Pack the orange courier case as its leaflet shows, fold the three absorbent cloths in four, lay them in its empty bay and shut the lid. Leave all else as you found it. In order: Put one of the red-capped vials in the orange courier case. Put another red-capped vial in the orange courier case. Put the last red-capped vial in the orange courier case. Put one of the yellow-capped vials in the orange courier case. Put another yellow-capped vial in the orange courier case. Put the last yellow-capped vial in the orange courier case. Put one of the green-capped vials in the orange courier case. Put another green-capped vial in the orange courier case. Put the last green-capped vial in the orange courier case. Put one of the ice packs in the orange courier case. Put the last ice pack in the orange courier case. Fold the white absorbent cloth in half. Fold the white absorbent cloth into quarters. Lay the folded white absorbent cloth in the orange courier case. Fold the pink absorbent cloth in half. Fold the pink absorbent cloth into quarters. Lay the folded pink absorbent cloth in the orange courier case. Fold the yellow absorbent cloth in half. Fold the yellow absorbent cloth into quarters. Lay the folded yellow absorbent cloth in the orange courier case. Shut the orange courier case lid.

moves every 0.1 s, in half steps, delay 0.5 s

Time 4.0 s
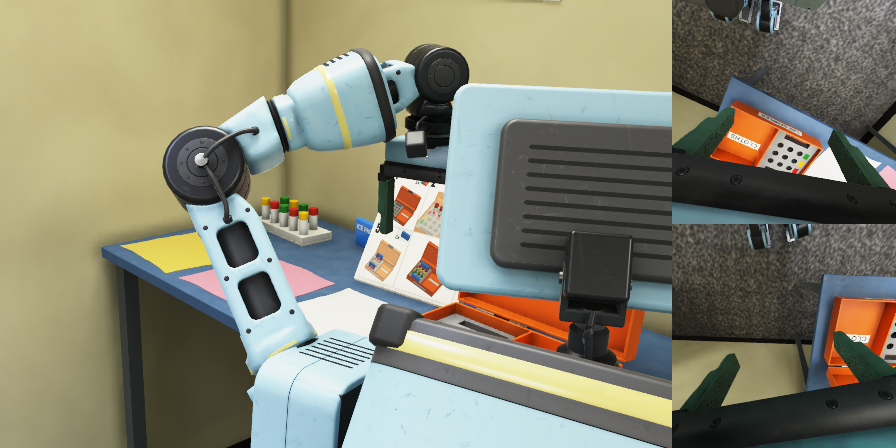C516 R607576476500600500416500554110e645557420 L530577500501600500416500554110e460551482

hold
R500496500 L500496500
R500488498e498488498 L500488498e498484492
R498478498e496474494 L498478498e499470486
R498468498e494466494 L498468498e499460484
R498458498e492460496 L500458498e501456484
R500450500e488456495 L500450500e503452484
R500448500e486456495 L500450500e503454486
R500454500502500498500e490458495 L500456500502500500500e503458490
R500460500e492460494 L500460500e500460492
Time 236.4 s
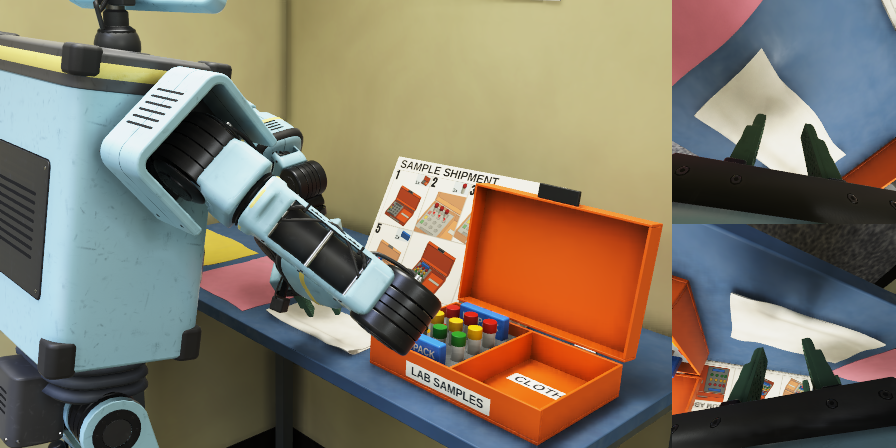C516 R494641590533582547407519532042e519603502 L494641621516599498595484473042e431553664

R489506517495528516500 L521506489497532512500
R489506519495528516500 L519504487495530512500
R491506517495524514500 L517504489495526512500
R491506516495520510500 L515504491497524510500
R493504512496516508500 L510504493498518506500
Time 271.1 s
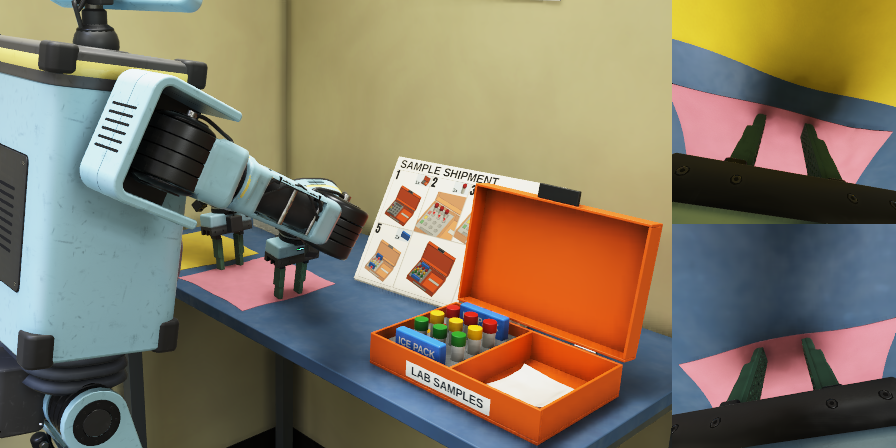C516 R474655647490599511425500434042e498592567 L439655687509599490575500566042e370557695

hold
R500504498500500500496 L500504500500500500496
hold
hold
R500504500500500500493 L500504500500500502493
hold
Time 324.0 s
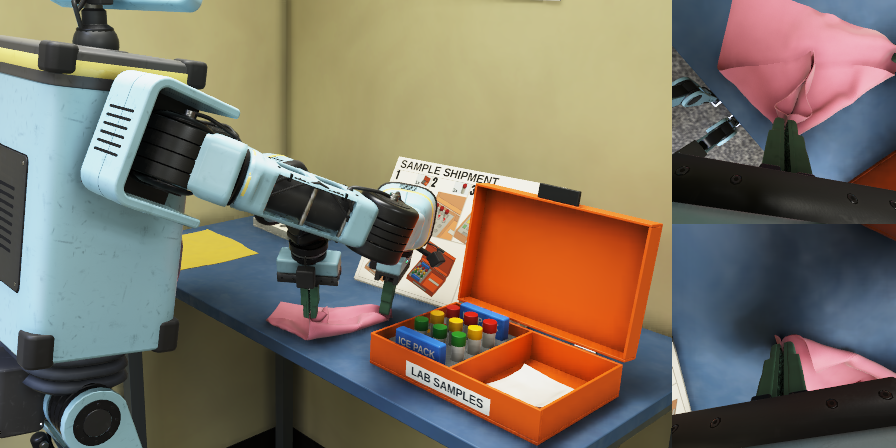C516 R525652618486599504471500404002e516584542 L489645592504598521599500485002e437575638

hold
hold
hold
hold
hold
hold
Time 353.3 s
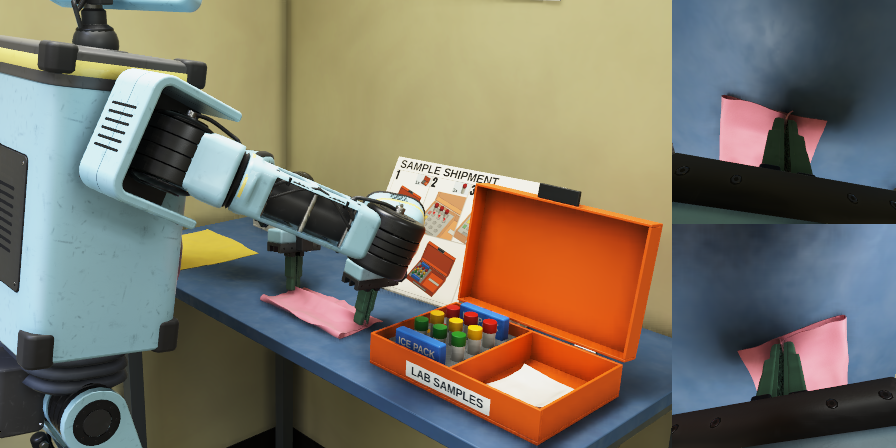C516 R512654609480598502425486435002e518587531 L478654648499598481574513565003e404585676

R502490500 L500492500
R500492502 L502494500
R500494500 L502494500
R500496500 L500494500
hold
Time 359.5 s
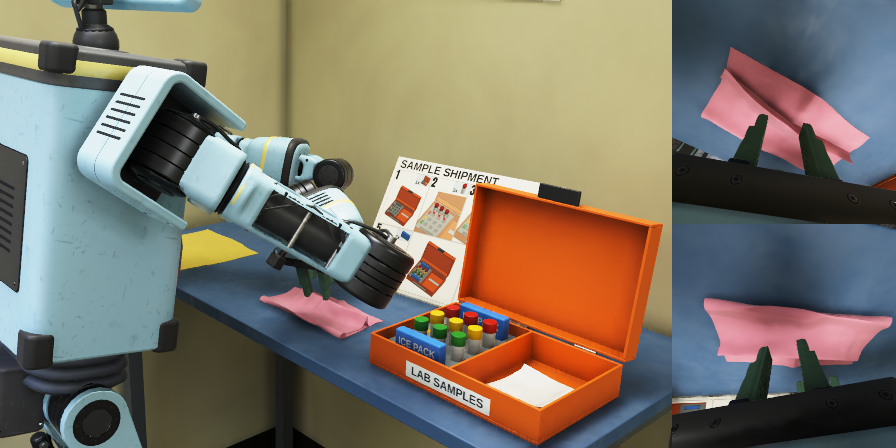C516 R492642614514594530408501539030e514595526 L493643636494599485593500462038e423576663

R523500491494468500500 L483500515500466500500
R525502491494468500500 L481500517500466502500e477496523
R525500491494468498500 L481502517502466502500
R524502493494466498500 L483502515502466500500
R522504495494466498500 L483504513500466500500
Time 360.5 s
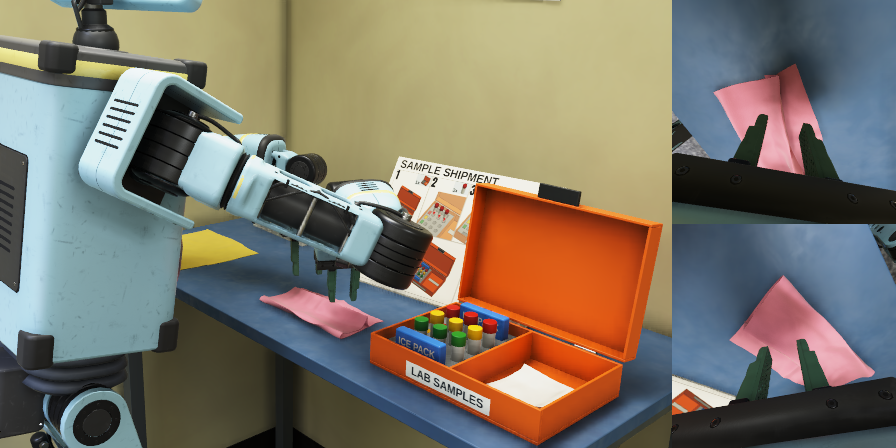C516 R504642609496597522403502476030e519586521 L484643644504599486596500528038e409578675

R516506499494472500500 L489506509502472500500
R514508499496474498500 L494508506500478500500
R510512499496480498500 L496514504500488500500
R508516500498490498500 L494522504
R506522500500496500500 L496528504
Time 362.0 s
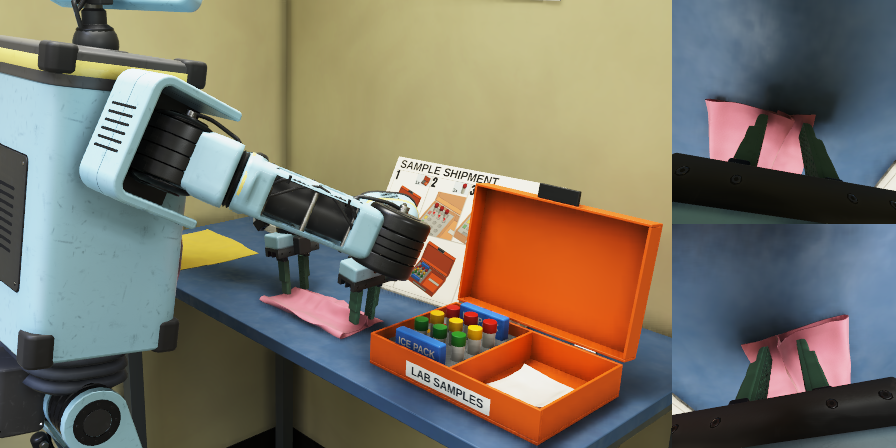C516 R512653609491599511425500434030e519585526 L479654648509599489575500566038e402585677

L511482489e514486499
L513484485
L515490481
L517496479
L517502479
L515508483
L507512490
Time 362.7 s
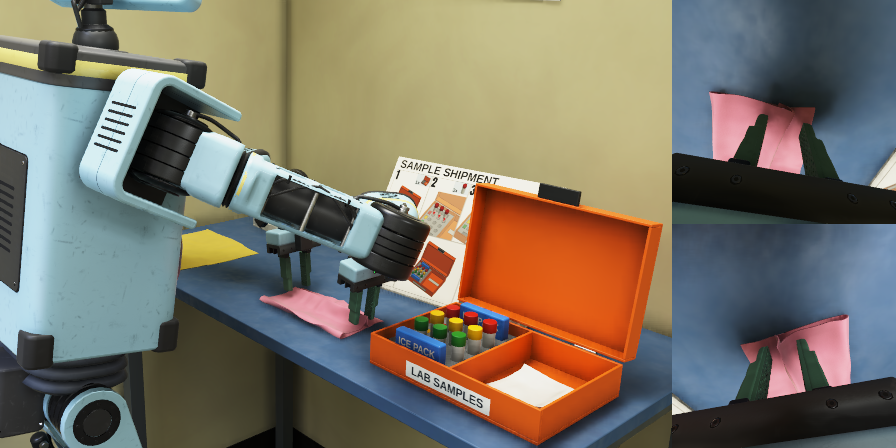C516 R512653609491599511425500434030e519586526 L481651646509599489576500566038e404583677

L502512496
L500508498
hold
hold
hold
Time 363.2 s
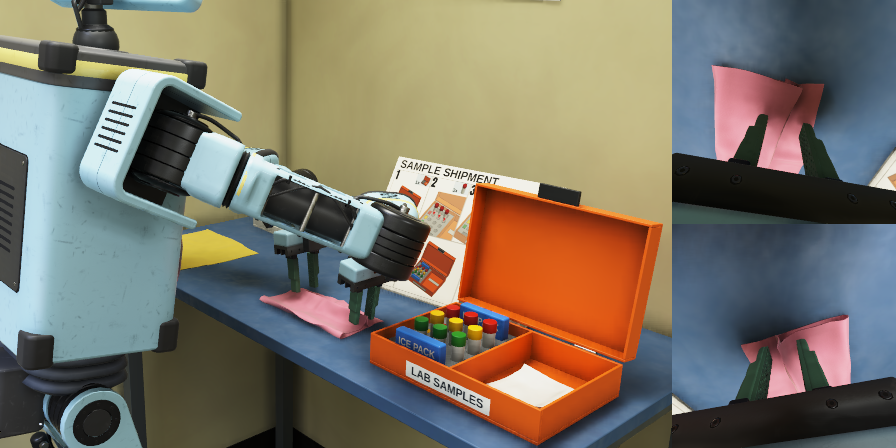C516 R512653609491599511425500434030e519585526 L485651642509599489576500566038e408584673

L500500500500500500492
hold
hold
hold
R500500500500500500491 L500500500500500500492
R500500502
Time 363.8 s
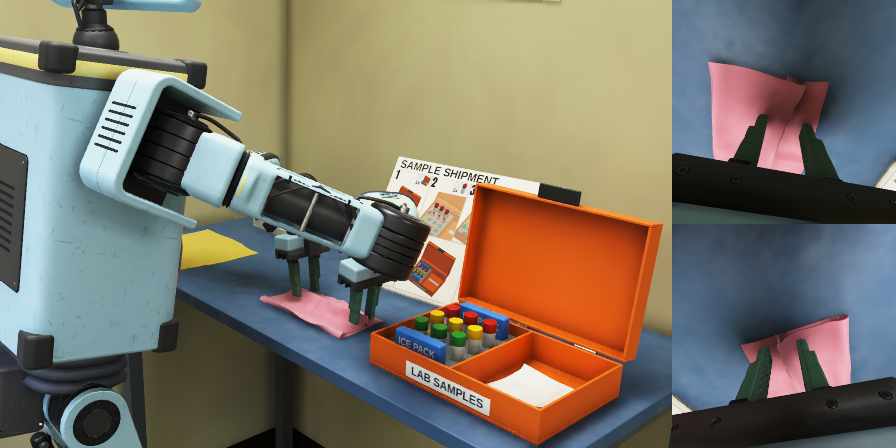C516 R512653609491599511425500434030e519585526 L485653641509599489575500566038e408584673

R502500502500500500491 L500500500500500500492
hold
hold
hold
R500500500500500500495 L500500500500500500494
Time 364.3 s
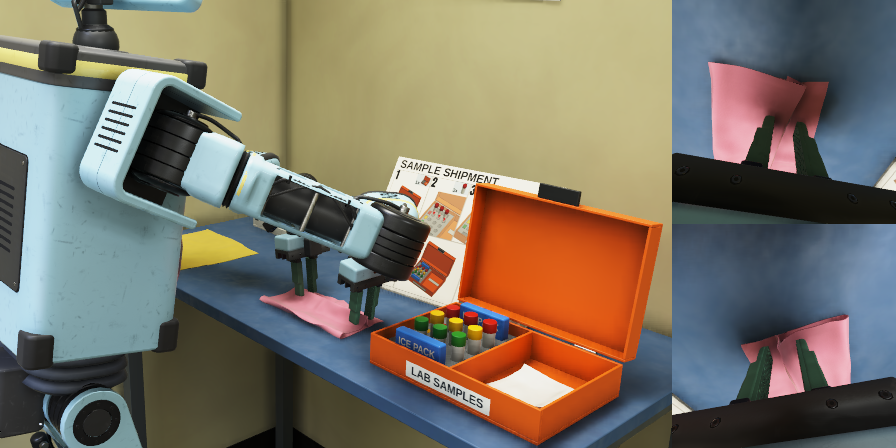C516 R512653609491599511425500434021e519585527 L485653641509599489575500566022e408584673

hold
hold
hold
hold
hold
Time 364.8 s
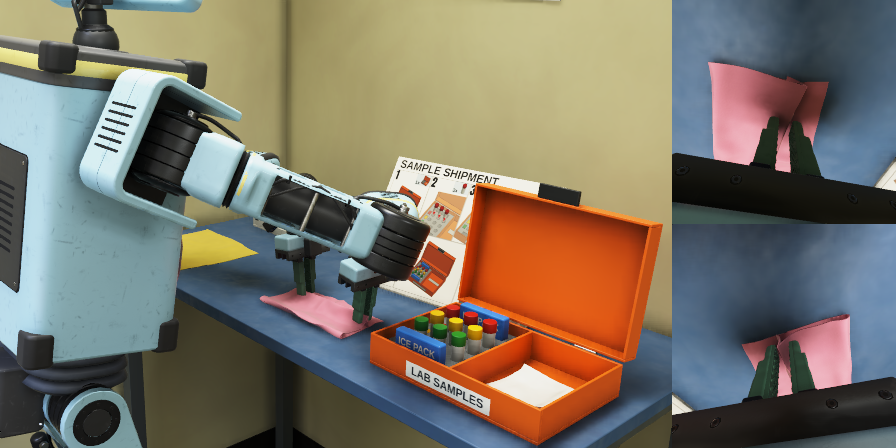C516 R512653609491599511425500434007e519585527 L485653641509599489575500566006e408584673

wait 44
R500500500500500500495 L500500500500500500495
hold
hold
hold
hold
hold
hold
hold
R500498500502500496500 L498498500502500498500
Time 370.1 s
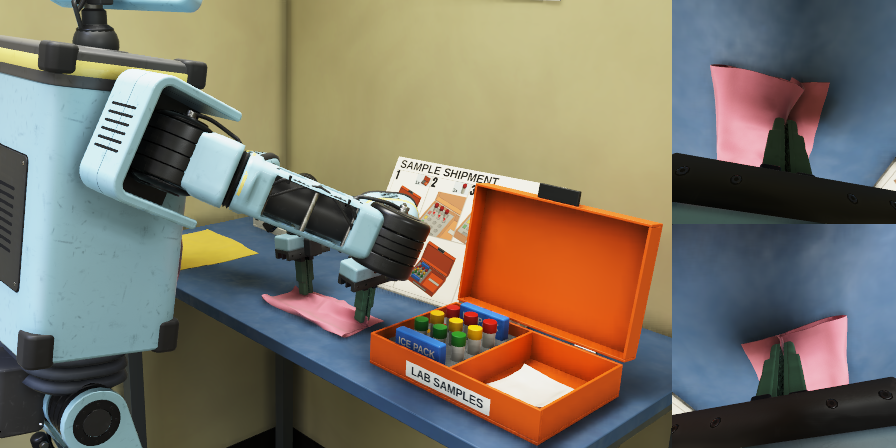C516 R512653609491599511425500434003e519585527 L485653641509599490575500566002e408584673

R500494500506500492500 L498496500506500494500
R498494498509500490500 L498494500509500490500
R498494498509500490500 L498494498509500488500
R498494498509500488500 L498492498511500489500
R498492498509500488500 L498492498511500491500
R498494498509500490500 L498492500509500490500
R498494498509500490500 L498494498509500490500
R496494498509500488500 L498494498509500488500
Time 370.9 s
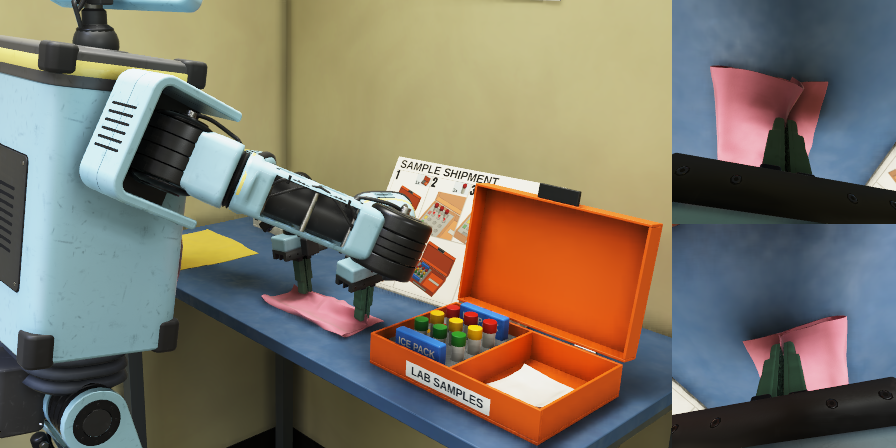C516 R512651609497599516425509434003e519585524 L484651641516599495575491565002e406584675

R498494498511500489500 L498494498511500489500
R498496498511500489500e503496482 L496496498511500489500
R496498498511500487500 L498498498513500487500
R496498498513500485500 L498502498513500485500
R496500498515500485500 L498500498513500485500
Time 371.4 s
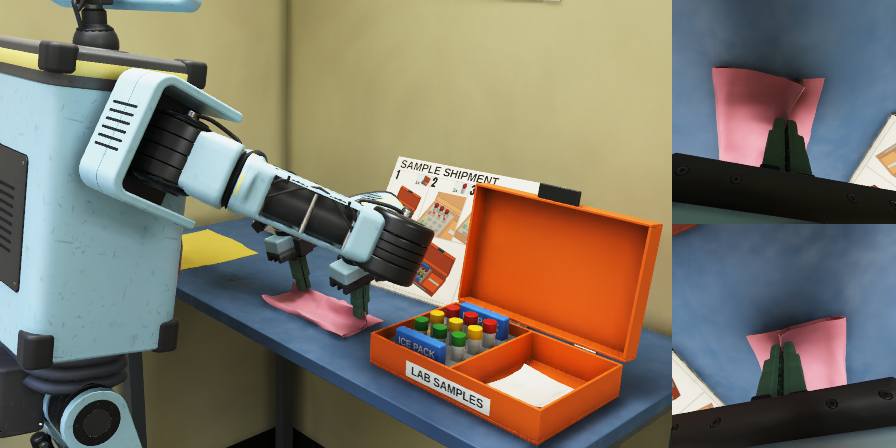C516 R511649608508597524427522436003e520585519 L484649640526597504574478564002e404584677

R498502498515500485500 L496502498515500485500e494504502
R498502496515500483500 L496502498515498485500
R496502496513500483500 L498500498515500483500
R496500498513500485500 L496500496513500485500
R498500498511500489500 L496500498511500489500
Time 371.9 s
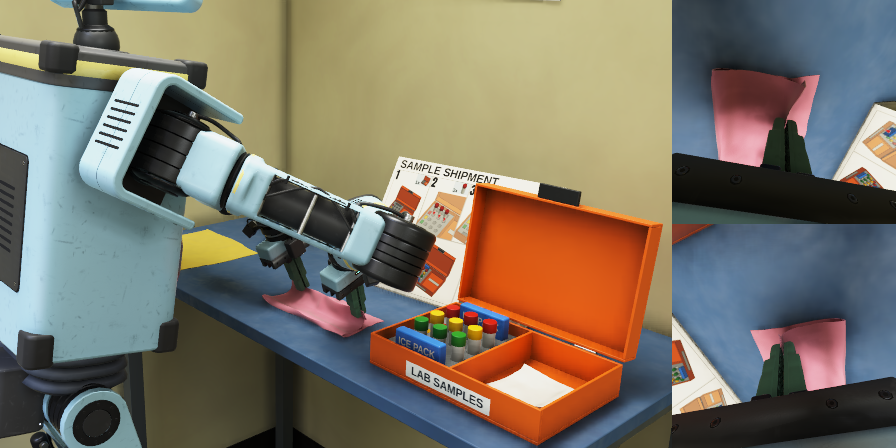C516 R510649608520591536431539439003e519586514 L483649640538591514570461560002e402585678

R498500498508500492500 L498502500508500492500
hold
R500500500500500498500 L500500498500500498500
hold
hold
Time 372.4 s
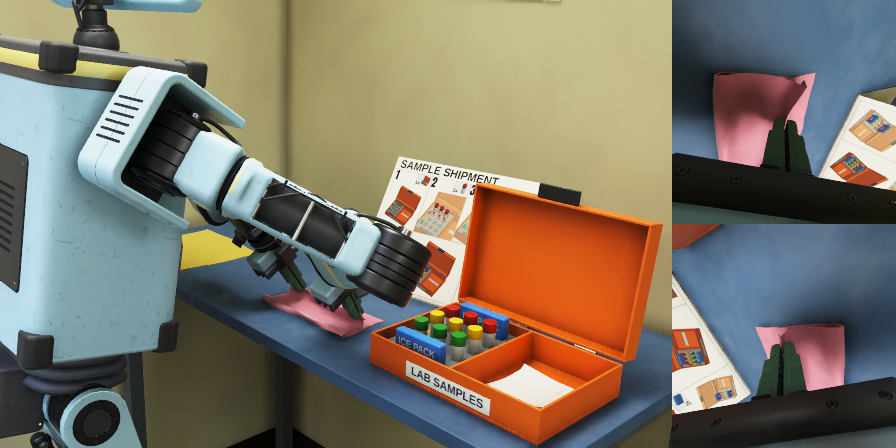C516 R510649607532582546437555445003e517590509 L482649639550583526563445555002e400588677

hold
R508502506 L506502506
R513504511 L511506511
R515506513 L513506513
R515504513 L513506513
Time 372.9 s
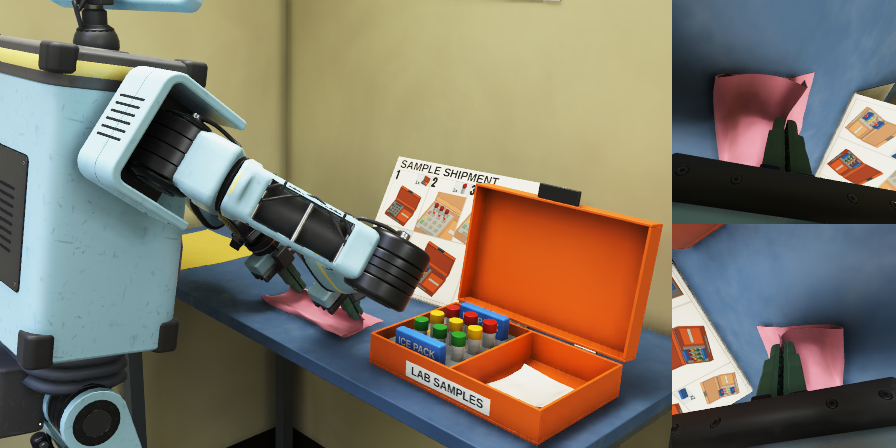C516 R509649607534581548438557446003e517590509 L482649639552581527562443554002e400588677

R515504513 L512506509
R515504513 L508508506500500502500
R511506511 L502510502498500504500
R508508508498500502500 L500508500496500504500
R504510504498500504500 L500506500496500504500
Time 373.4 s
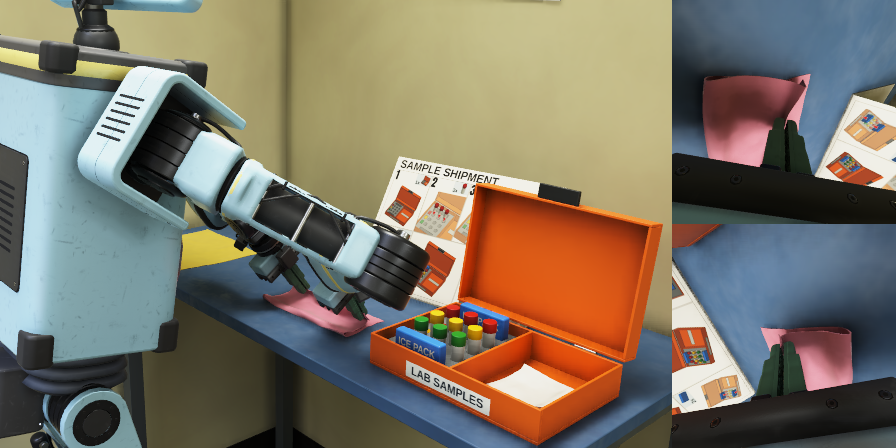C516 R513650609534581548438557446003e517590511 L485650641552581527562443554002e400588677

R502508500498500504500 L500504500494500506500
R500508498494500506500 L500504498491500510500
R498504500491500510500 L500504498489500513500
R498504500489500513500 L498504498487500513500
R500504500487500515500 L498502498487500513500e508486502
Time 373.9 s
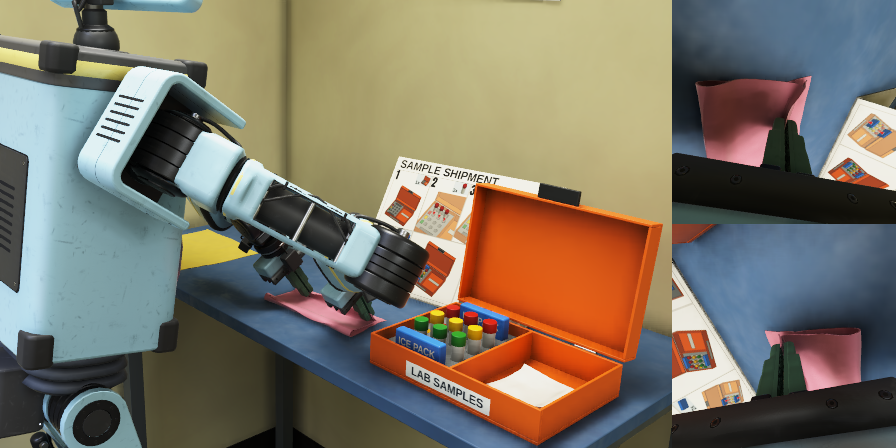C516 R515652612533582547438556445003e517590513 L486653642549583525563446555002e401588676

R498504500487500515500 L498502500487500515500
R500504498485500515500 L500502500487500515500
R500504498485500517500 L500504500485500515500
R498504500485500517500 L498504500485500515500
R500504500485500517500 L498504498487500515500
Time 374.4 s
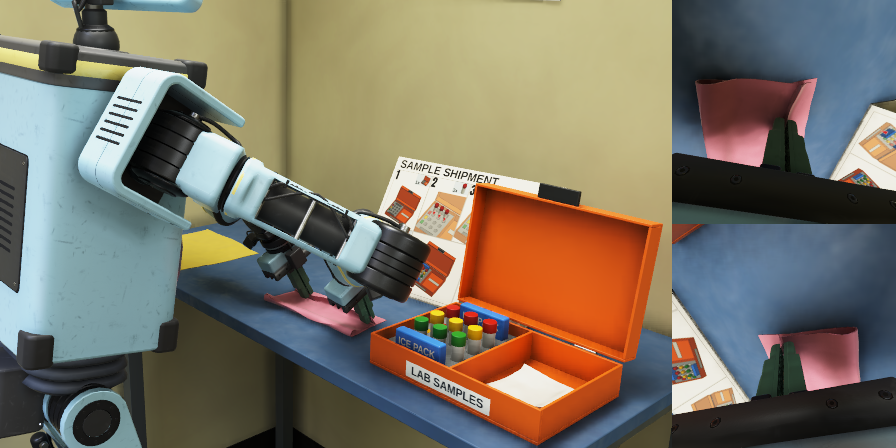C516 R515653612524589540433545441003e518589516 L485654642540590516569459560002e402586677

R500504500485500517500 L498504498487500515500
R500504500485500515500 L498504498487500515500
R500506500485500515500e501490524 L500506500487500515500
R500506500485500517500 L500506500487500515500
R500506500487500515500 L498506500487500513500
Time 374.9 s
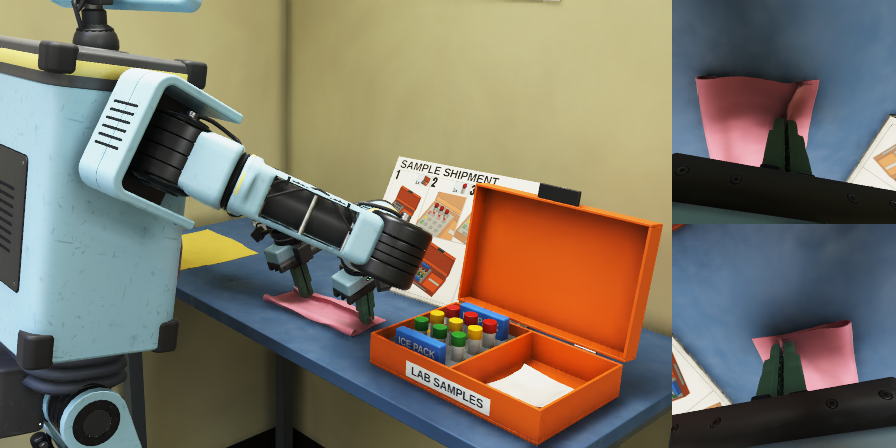C516 R515654611510596527427525436003e519586521 L485654642526596504573477564002e405584676

R500506498489500513500 L498506500489500511500
R500506500491500510500 L498506500494500508500
L498506500496500504500
hold
L498506500500500502500
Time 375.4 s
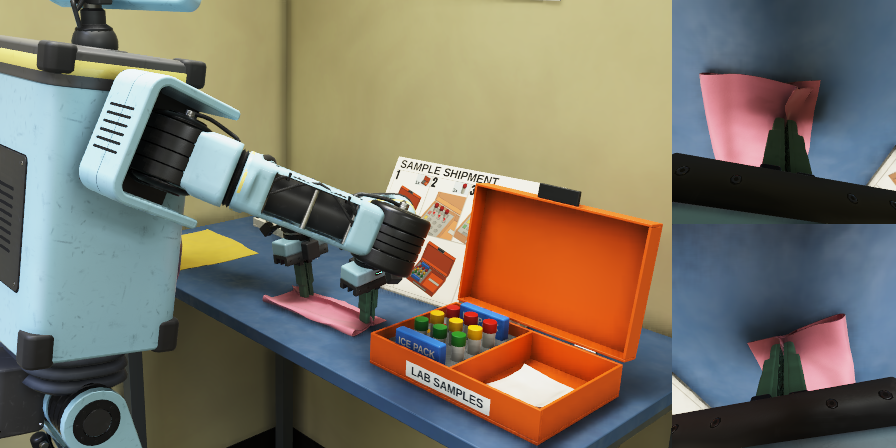C516 R515654611495599514425506434003e519584528 L485654642513599493575495566002e408584673

hold
hold
hold
R504506502500500500510 L502506502500500500510
R508508504500500500509 L506508504
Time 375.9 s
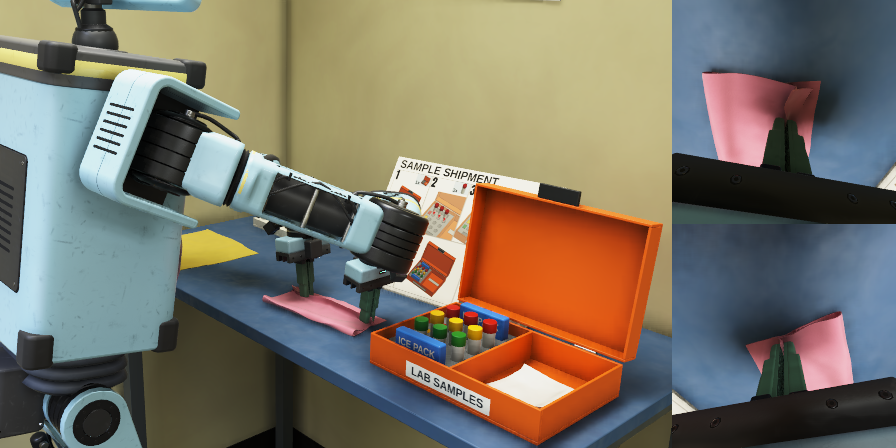C516 R515654612491599511425500434003e519584530 L485654642509599489575500566002e409584673

L506506504
R504508500500500500516 L504502502502500500506
R504510500 L502502504
R506508504500500500519 L504502504500500500506
R508504506 L506502506
R508506506500500500506 L506502504500500500504
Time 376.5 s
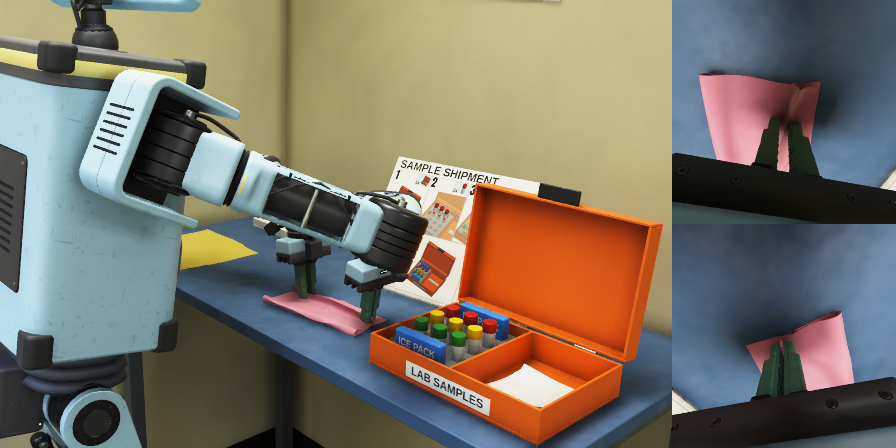C516 R515654612491599511425500434003e519584530 L486655642509599489575500566012e409584672

R506506504 L506502504
R506504502 L504502504
R504504502
hold
hold
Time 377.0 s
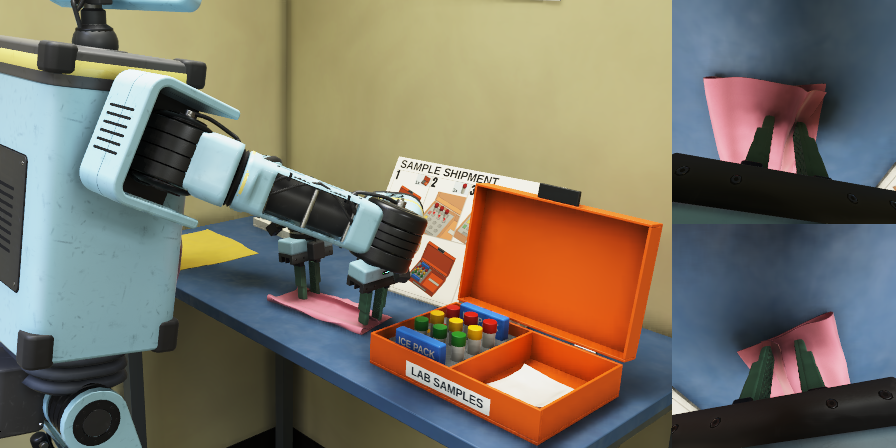C516 R517655613490599511425500434031e519585532 L487655643509599490575500566027e410584672

R500504500502500496500
R500504500504500494500
R500504500504500494500
R500504500504500494507
R498504498
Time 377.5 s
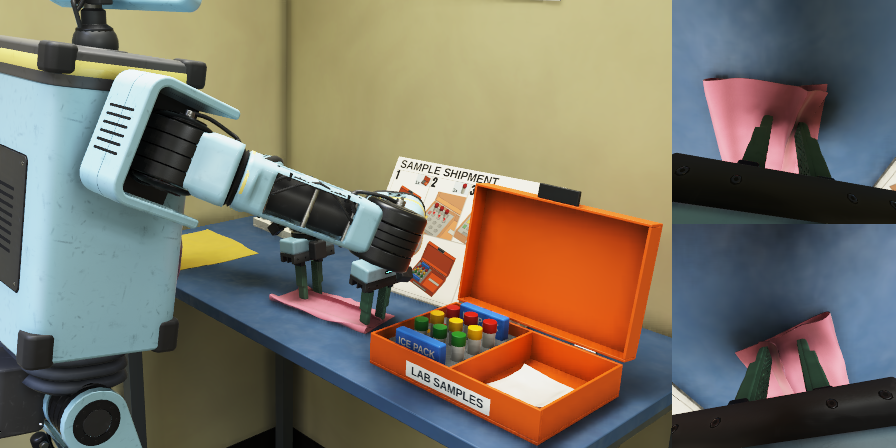C516 R518655614490599511425500434031e518585532 L487655644509599490575500566028e410584671

R496504496500500500507
R494504494
R494504494500500500506
R494504494
R494506494498500500506
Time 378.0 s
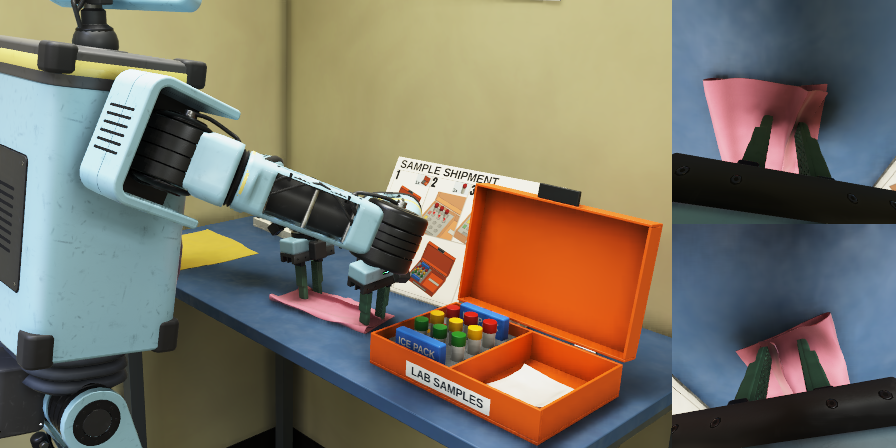C516 R517655614495599514425506434038e519585530 L487655644509599490575500566028e410584672

R494506494
R494506496
R496504496
R498504496500500502500
hold
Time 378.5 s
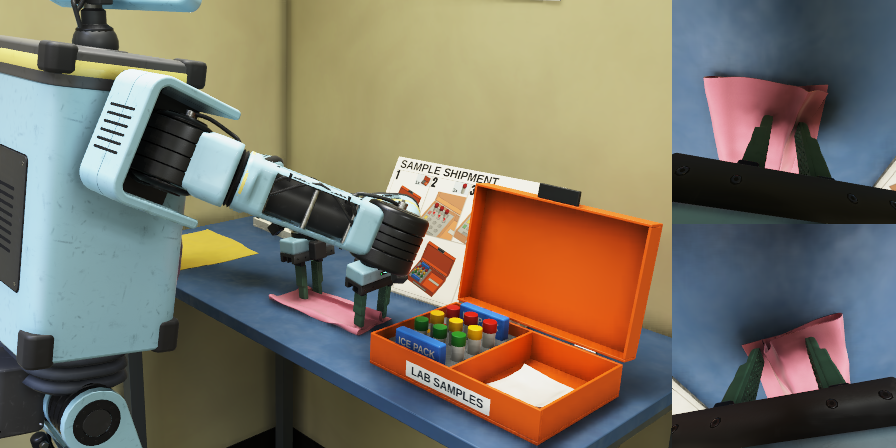C516 R516654613495599514425505434055e519585529 L487655644509599490575500566028e410584671

R500504498500500500503
hold
hold
hold
hold
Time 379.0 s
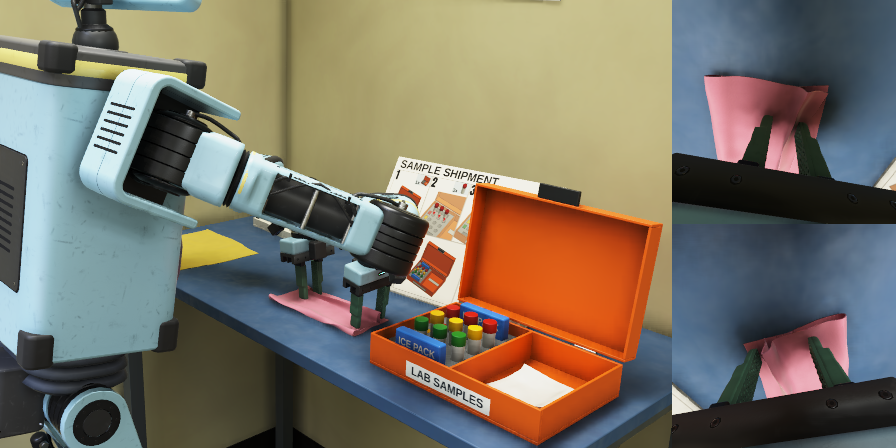C516 R515655612493599513425504434056e519585529 L487655644509599490575500566028e410584671

R502494500498500500486
R504484502
R508476506498500502500
R506476504
R496482498498502502500
R488490491
R487500489
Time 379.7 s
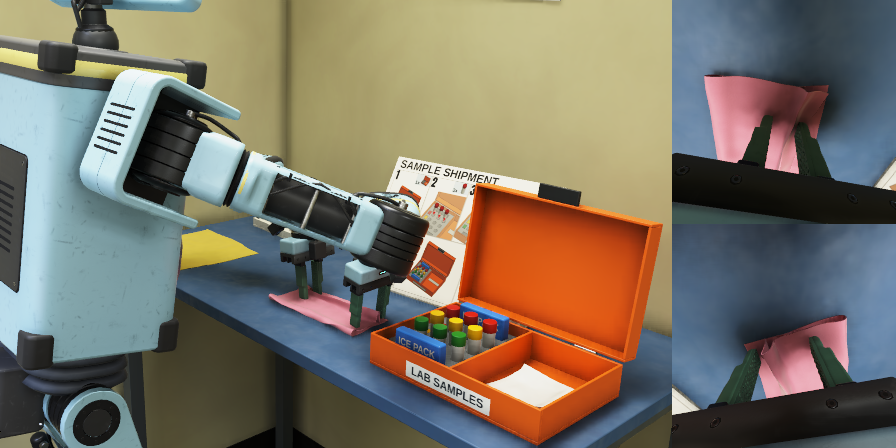C516 R516653612493599512425503434045e519584529 L487655644509599490575500566028e410584672

R491506489
R494510494
R496512496
R494512496
R492510494
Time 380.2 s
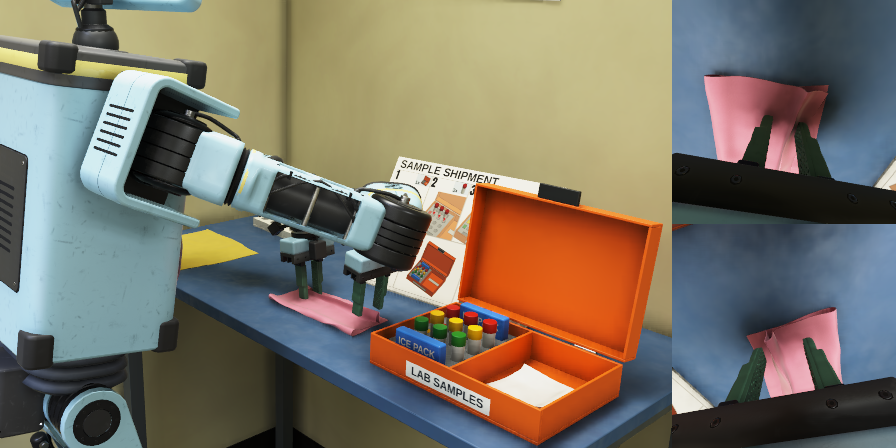C516 R514649611492599511424501435044e520583529 L487655644509599490575500566028e410584671

R492510494
R492510494
R494512496
R496512498
R498512500
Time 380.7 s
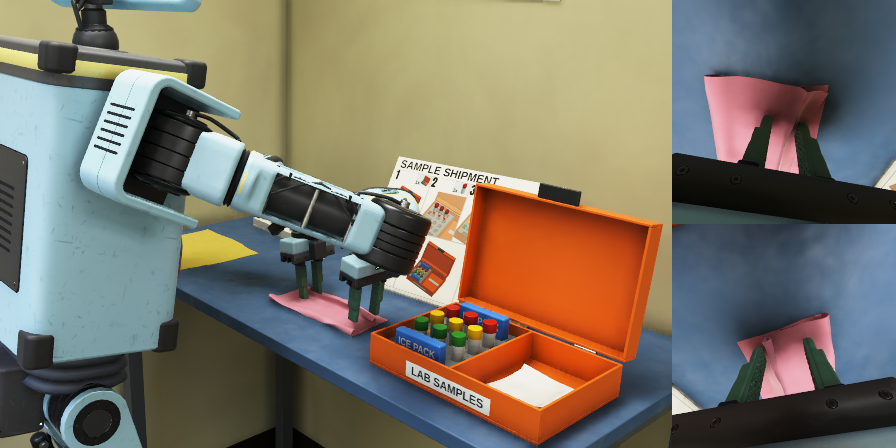C516 R513652609492599511424501435044e520584527 L487655644509599490575500566028e410584672

R500512500500498500497
R500508498500498500509
R498508498
hold
hold
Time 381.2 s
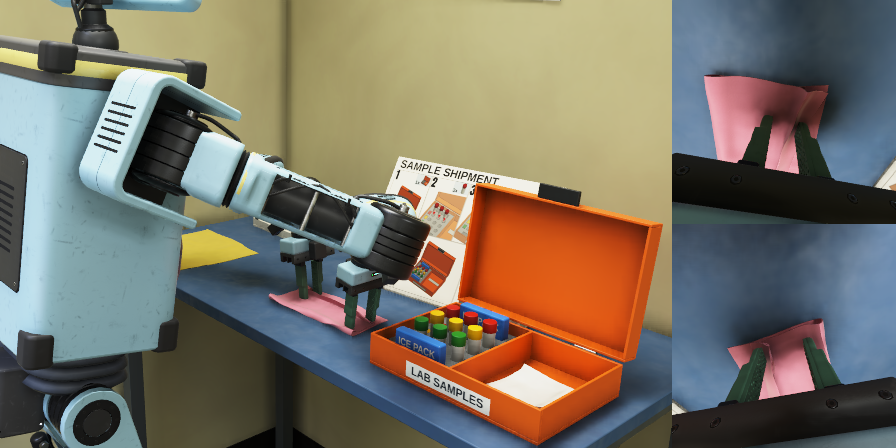C516 R511654608492599511424501435044e519585526 L487655644509599490575500566028e410584671

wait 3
R498506498500500500505
R500506500
R502506502500500502506e502496504
R504506502
R504506502498500500504
R506506504
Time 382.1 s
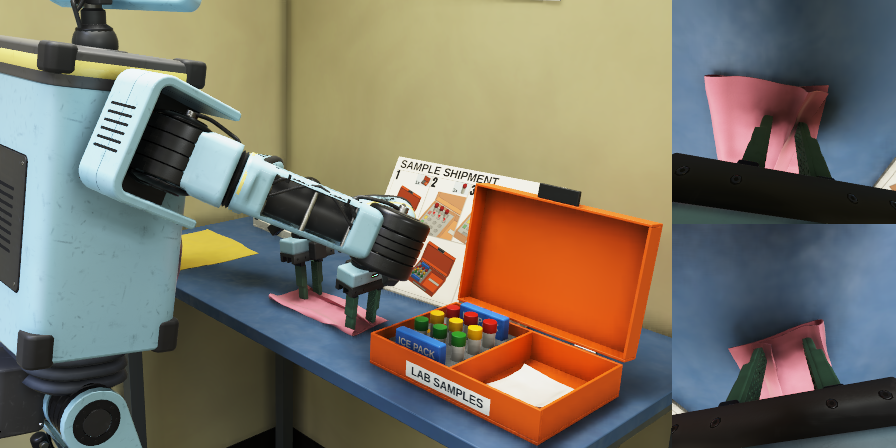C516 R511655608493599512425502434048e519586526 L487655644509599490575500566028e410584671

R504506504500500500500
hold
hold
R502504500
hold
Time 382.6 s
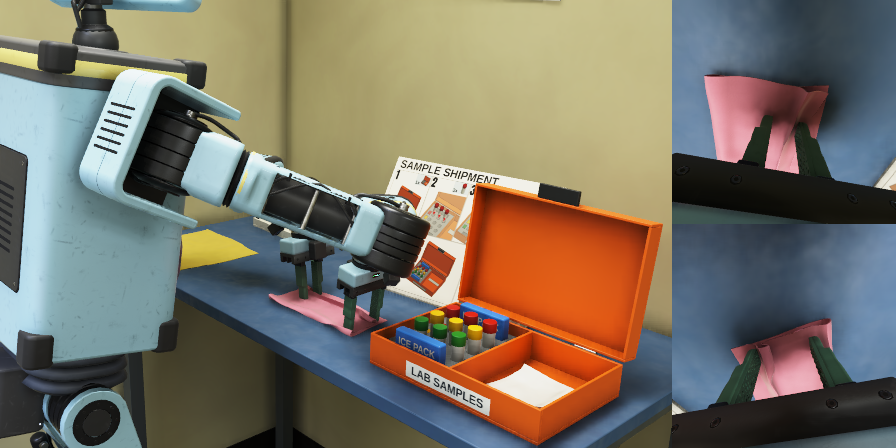C516 R512655609492599511425501434058e519585527 L487655644509599490575500566028e410584672

R502506500502500500505
R504506502
R504506502500500500506
R504506502
R504506502500500500505
R506504504
R506504502500500498505
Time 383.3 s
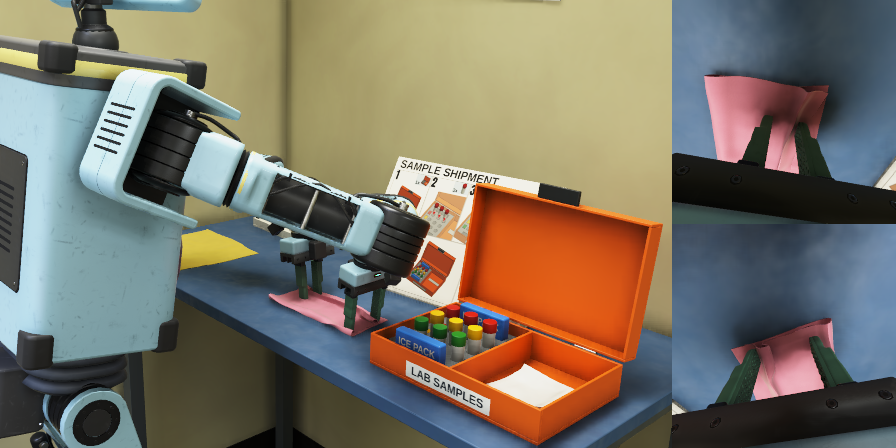C516 R513655610491599511425501434063e519585528 L487655644509599490575500566028e410584672

R506506504
R504506502
R504506502
hold
hold
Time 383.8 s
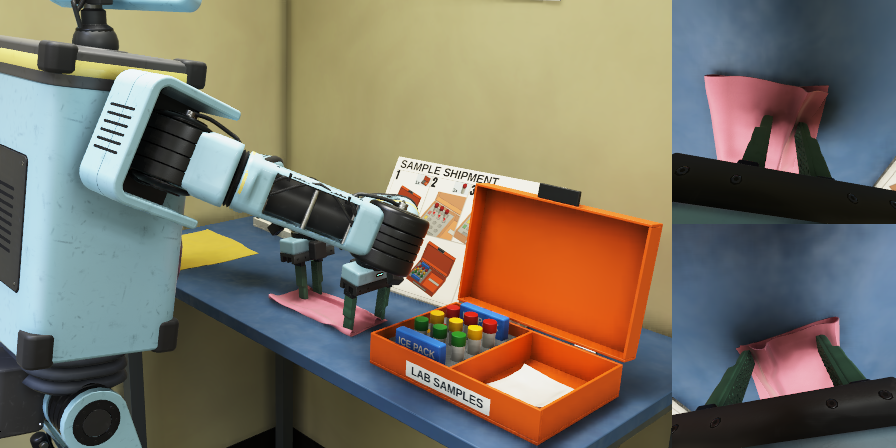C516 R514655610491599511425501434077e519585529 L487655644509599490575500566028e410584672

hold
R504504502500500500505
hold
R504504502
hold
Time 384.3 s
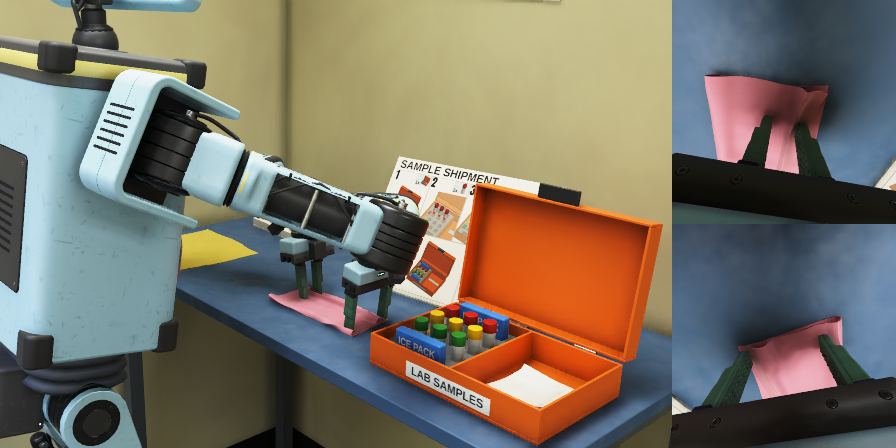C516 R514655611492599511425501434078e519585529 L487655644509599490575500566028e410584672

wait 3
R500494500 L500490500
R500480500 L500478500
R500470500 L502470500
R500470500502502500460 L500470500500500500514
R498474500502502500460 L502472498500502500500
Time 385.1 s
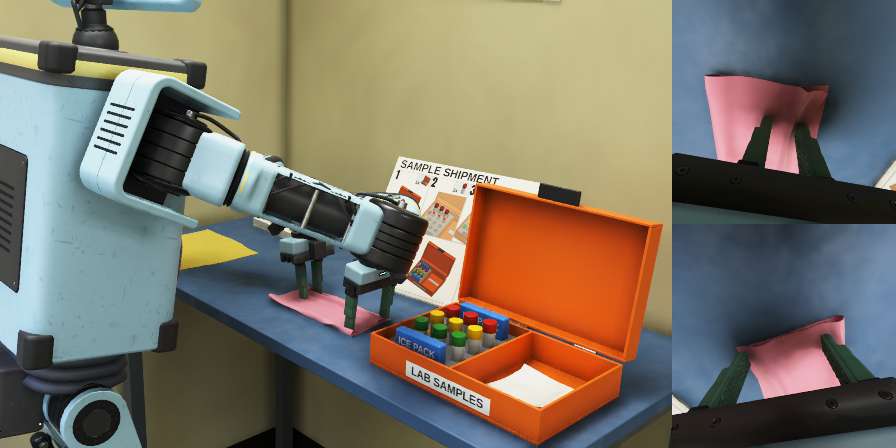C516 R515655611491599510425500434083e519585530 L487655644509599490575500566028e410584672

R494478498500504500466 L504476496498504500500e506482504
R490482497502512502500 L502484496498510500500
R488488497504520502500 L502492498500518500500
R482492497506526502500 L502494496498526500500
R478492495508532502500 L504492494498532500500
